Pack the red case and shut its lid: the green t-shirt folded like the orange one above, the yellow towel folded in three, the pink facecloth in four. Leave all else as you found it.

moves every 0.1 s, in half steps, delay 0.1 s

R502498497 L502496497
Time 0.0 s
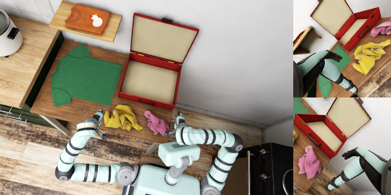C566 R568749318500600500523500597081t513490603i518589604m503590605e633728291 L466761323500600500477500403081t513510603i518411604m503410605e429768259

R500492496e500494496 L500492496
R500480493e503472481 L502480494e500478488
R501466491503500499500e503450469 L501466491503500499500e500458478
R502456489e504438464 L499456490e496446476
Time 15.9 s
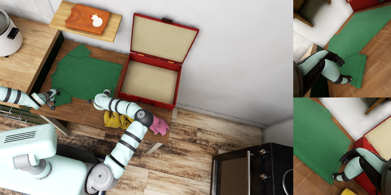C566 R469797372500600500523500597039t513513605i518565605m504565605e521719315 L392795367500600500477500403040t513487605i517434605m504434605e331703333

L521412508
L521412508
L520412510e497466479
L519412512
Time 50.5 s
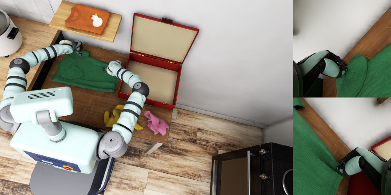C566 R482806433501600503523497597000t513537602i515548605m504546604e518729355 L413800464502600510476510403000t515462602i519452605m503456603e355738385

R499486494506500499500 L496470473511500498500
R500488493503500499500i501480490 L494474468511500498500
R499488490504500500500 L494476465509500496500
R499488487506500499500m501493496 L493478462509500496500t502478488
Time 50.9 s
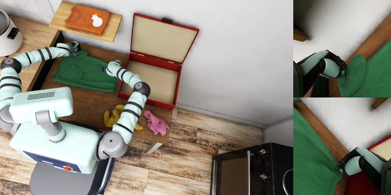C566 R482803432502600506523494597000t514537602i517548605m503545604e520727355 L412795458504598518477519405000t515461602i519452606m503456603e347736383

R499488487t502523487m501493496 L491482461508500498500
R498490489503500499500t502522488 L491486461506500499500
R499492490 L491490461503500499500i497521490e479492492
R500494488 L491492461m501507497
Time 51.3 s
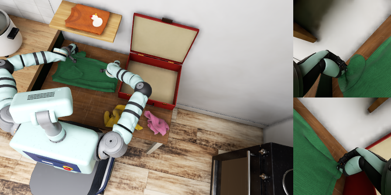C566 R481801430502600509523491597000t515538602i519548605m504544604e521725354 L411791451505597524477524406000t515461602i519452606m503456603e341736380

R500494488 L493492462
R499494487 L491492461
R500494486 L491492459t501477487
R500494486 L492494460
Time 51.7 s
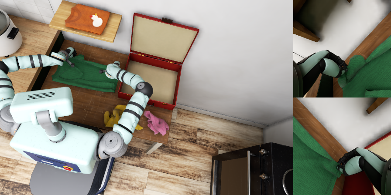C566 R481800428502600509523491597000t515538602i519548605m504544604e522724354 L408790442506597524477525406000t516462602i520452606m505456604e335734377

R499496487 L493498462497500501500
R497498486 L493502462494500501500
R500500486 L492506464492500502500
R500500486 L492510464492500502500
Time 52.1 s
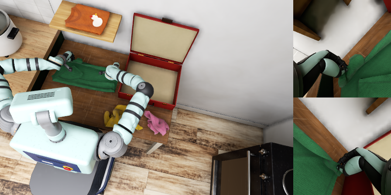C566 R480800426502600509523491597000t515538602i519548605m504544604e523724353 L407790435505597522477523405000t516461602i520452606m505456604e332733375

R498500485 L493512462492500502500
R498500485 L492514464492500502500
R498500485 L493514467492500502500e495494497
R499502487497500501500 L494516468491500504500
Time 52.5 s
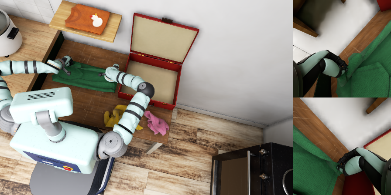C566 R480801423502600509523491597000t515538602i519548605m504544604e524723353 L405793427504599516477517404000t516461602i520452606m505456604e329733373

R500504488494500501500 L495518471491500504500
R500506488494500501500 L495522471491500504500
R499506490494500501500 L496524473489500502500
R499506490 L496526476490500501500
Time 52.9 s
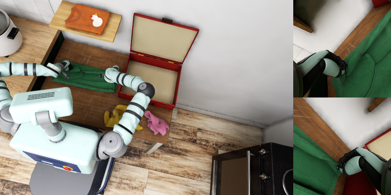C566 R480802420502600506523494597000t515538602i519548605m504544604e524723353 L403798421502600509477510403000t516461602i520452606m505456604e329733373

R500504493497500501500 L497516486494500501500
hold
hold
hold
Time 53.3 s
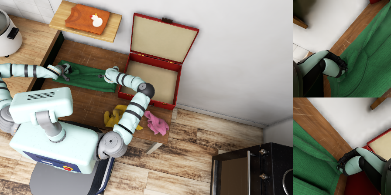C566 R480804419501600504523496597000t515538602i519548605m504544604e524724353 L402802418501600505477505403000t516461602i520452606m505456604e328735372

hold
hold
R501498498 L501498498
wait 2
L501496498
hold
Ri497481491
R503496499t501516493i497485494m500496498 L502496501497500501500t500484492i497516493m499505498
R503494502497500501500t499502499i498495498m499502500 L504496505496500502500t498498499i498506497m499499500
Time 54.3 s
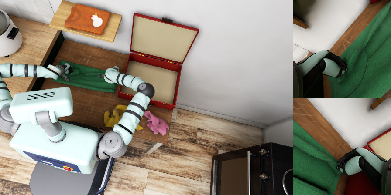C566 R480804420501600504523496597000t514538602i518548605m504544604e524724353 L402802418501600504477504403000t516461602i520452606m504456604e329735373

R502494504494500501500t499492502i500501500m499506501 L506496506494500501500t497509502i498498499m499494501
R501496503493500503500t499491502i500502500 L504494505494500501500t497509502i498499499m500495501
R502496501t499487502i500505500m500508501 L504494505494500501500t497514502i498495500m500491501
R502494501496500502500t499492501i500504500m500503501 L504494505t499507501i499497501m500496501
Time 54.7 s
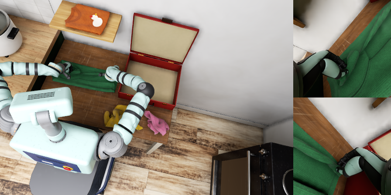C566 R480803420500600500523500597006t513531604i518549605m503549605e524724353 L403802419500600500477500403004t513468604i518451605m503451605e330734374

R502494501494500501500t500493501i500505500m500505501 L504494505494500501500t500507500i500494500m500495500
R502494501494500501500t500498500i500502500m500502500 L504496505494500501500t500502500i500498500m500498500
R502494501494500501500t500496500i500505500m500504500 L504496505494500501500t500504500i500495500m500495500
R502494501t500499500i500502500m500502500 L504494505494500501500t500502500i500498500m500498500
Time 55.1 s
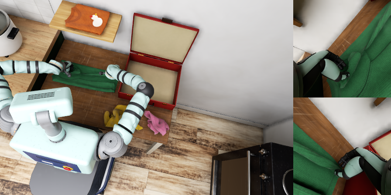C566 R480803421499600495523505597018t513524605i518554605m503555605e523723353 L404802421499600495477495403017t513476604i518446605m503445605e332733375

R502494501496500502500t500495500i500505500m500505500 L506494506t500505500i500494500m500495500
R502496501494500501500t500498500i500502500m500502500 L506496506496500502500t500502500i500498500m500498500
R503496502494500501500t500495500i500505500m500505500 L504494505494500501500t500506500i500494500m500494500
R502494501t500496500i500504500m500504500 L502494504494500501500m500496500
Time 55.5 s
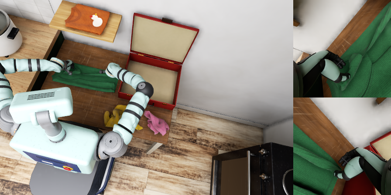C566 R480802422498600492523509597026t512520605i518558605m503559606e522723354 L405801423498600492477491403025t512479604i518442605m503441605e334733376

R500494500497500501500 L503496502
R501496498
hold
hold
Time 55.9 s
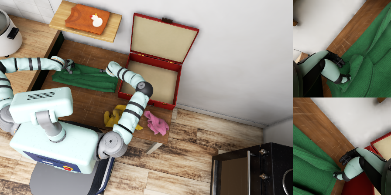C566 R480802422498599490523510597032t512517605i518562605m503562606e522723354 L405801423497599490477490403032t512483604i518438605m503438605e335732377

R499498497497500501500 L501498498496500500500
R499500497492500502500 L503500499492500502500
R500500500491500504500 L503500499492500502500
R501500498491500504500 L503498499492500502500
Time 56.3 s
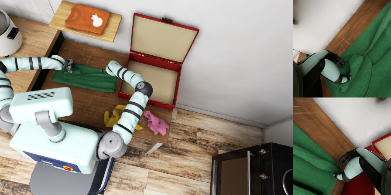C566 R480803422497599486523514596032t512517605i518562605m503562606e521724354 L405802423497599486477486404033t512483604i518438605m503438605e335732377

R500498496492500502500 L503498499491500504500
R500498496492500502500 L503498499491500504500
R499500497492500502500 L504500498492500502500
R500500496492500502500 L501500498490500501500
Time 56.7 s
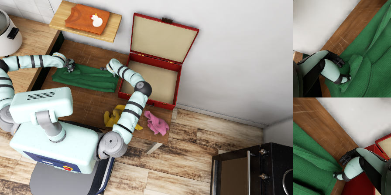C566 R480803422495598480522521595032t512517605i518562605m503562606e520724355 L406802423495598479477479405033t512483604i518438605m503438605e338732379

R500500496492500502500 L501498498492500502500
R500500493492500502500 L502498497494500501500
R499498490 L499498490
R499498487 L496498483497500501500
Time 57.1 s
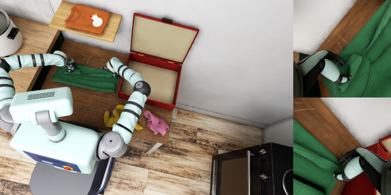C566 R480804421494596473522527594033t512517605i518562605m503562606e519725355 L406803423494596474477473406033t512483604i518438605m503438605e339732379

R497498482 L494498475
R497498479 L493498470
R497498479 L493498467
R497498479 L493498467
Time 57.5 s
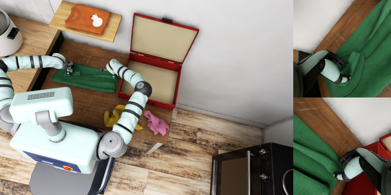C566 R479804417494596474522527594033t512517605i518562605m503562606e521724354 L404803418494596473477472407033t512483604i518438605m503438605e337731378

R497498479 L493498470
R496498481 L495498471
R496498481 L495498471
R497496479 L495496471
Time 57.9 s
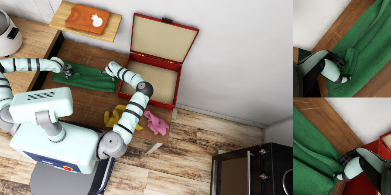C566 R478804413494596474522527594033t512517605i518562605m503562605e523723353 L403803411494596473477472407033t512483604i518438605m503438605e333731376

R498496477 L494496472
R497498479 L494496472
R496498481 L496496473
R497496482 L496496476
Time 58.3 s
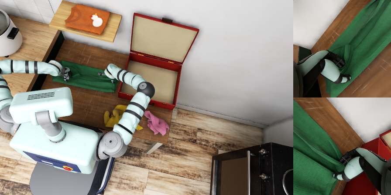C566 R477804409494596474522527594032t512517605i518562605m503562605e524722353 L401803405494596473477472407033t512483604i518438605m503438605e330730374

R498492485 L497492479
R498486485 L496486481e497486498
R498480485 L497478482
R497476486 L498474485
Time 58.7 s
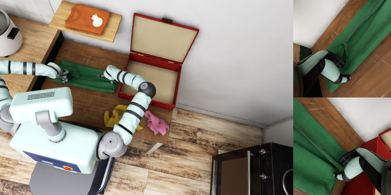C566 R476802406494596474522527594032t512517605i518562605m503562605e526720352 L401801401494596473477472407033t512483604i518438605m503438605e329727373

L499482490
R500494496 L500492496
hold
hold
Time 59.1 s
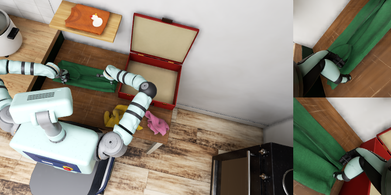C566 R476800405494596474522527594032t512517605i518562605m503562605e526718351 L400799400494596473477472407033t512483604i518438605m503438605e328726373

R501496498
hold
hold
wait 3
R500464493503500499500 L502482489506508499500
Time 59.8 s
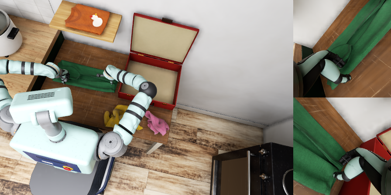C566 R476800405494596474522527594032t512517605i518562605m503562605e526718351 L400799400494596473477472407033t512483604i518438605m503438605e328726373

R499430487506500499500t500499500i500501500m500501500 L503468481508516498500t500501500i500499500m500499500
R496422483508500498500 L504464479508518498500
R498428485508500498500t500498500i500502500m500502500 L509468482508518498500
R501436484506500499500i500501500 L512476489508520498500m500499500
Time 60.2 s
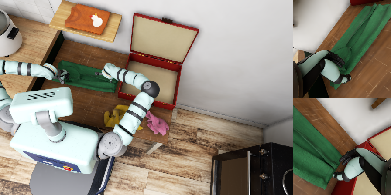C566 R476785403495598479522521595034t512516605i518563605m503563605e528708348 L401792397492598480465479409034t512484604i518437605m503437605e326723370

R504442483504500498500i500502500 L516482494506522499500t501501500i500499500
R512446481504500498500i500501500 L522484495504524498500
R521446478506500499500t501498500i500502500m500501500 L528484497504526498500t500501500m500499500
R529448473i500501500 L534486498502526497500t500501500
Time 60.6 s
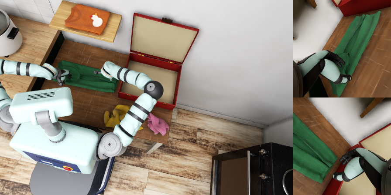C566 R477775400496598482523518596036t512515605i518564605m503564605e531702344 L405789396491598485451482415035t513484604i518436605m503437605e326722370

R538450470503500499500i500501500m500502500 L538486500502526497500t500501500i500499500m500499500
R546454468503500499500i500501500 L542488501505526496500t500501500
R549456467503500499500t500498500m500502500 L546490503505526496500t500501500m500499500
R552460467504500498500i500501500 L547490504504526498500
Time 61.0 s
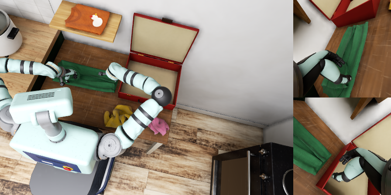C566 R486764393496599485523515596039t513514605i518565605m503566606e538696335 L413787397491599489434486426037t513485604i518436605m503436605e329723373

R555464466504500498500t500498500i500502500 L548490502504526498500t500501500i500499500
R554468468504500498500m500501500 L548492502504528498500
R551474468503500499500t500498500i500502500m500501500 L547494504503526495500t500501500
R546480468503500499500t500499500 L546496506503526495500
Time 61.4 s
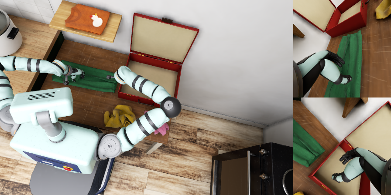C566 R499757386497599489523511597043t513512605i518567605m503567606e549693318 L426786398491599494419489443039t513486604i518435605m503435605e338726379

R543484470503500499500t500498500i500501500m500501500 L544498505502526497500
R542488472503502499500t500499500 L546498503502526497500
R542488472504502498500t500499500i500501500m500502500 L547500504500528496500m500499500
R540488471t500499500 L546502506500528496500
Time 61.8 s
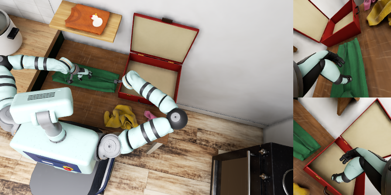C566 R508755381498600492523509597045t513510605i518568605m503568606e553694309 L435786400492600496409491458039t513486604i518435605m503435605e344728382

R540488471503500499500i500502500 L548502507500526496500
R540490474503500499500t500499500i500501500 L548504507500526496500
R540490474503500499500t500499500i500501500m500501500 L548504507502526497500t500501500
R542490472503500499500t500499500i500501500 L550506508502526497500
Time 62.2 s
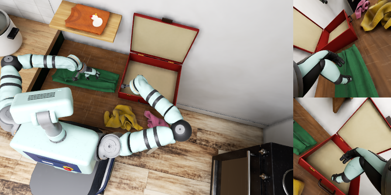C566 R518752374498600495523506597047t513509605i518569605m503569605e558697294 L447788402494600498402494481040t513487604i518435605m503434605e355733386

R542492472504500498500t500498500m500501500 L551508509500526496500
R540492474i500501500 L551510509500526496500
R540492474501500498500i500501500m500502500 L553512510502526497500i500499500
R540492474503500499500t500499500i500501500 L553512510503526495500
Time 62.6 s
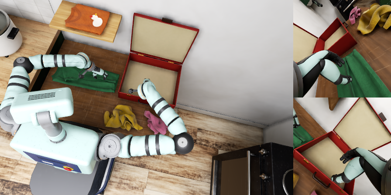C566 R527751369499600497523504597050t513508605i518570605m503570605e560700285 L458790404496600499400496498040t512487604i518435605m503434605e364737387

R542494472504500498500t500499500i500502500 L553512510503526495500
R542494472504500498500 L555514511502526497500
R538496474t500499500 L552514512502526497500
R521496485 L532508506502516497500
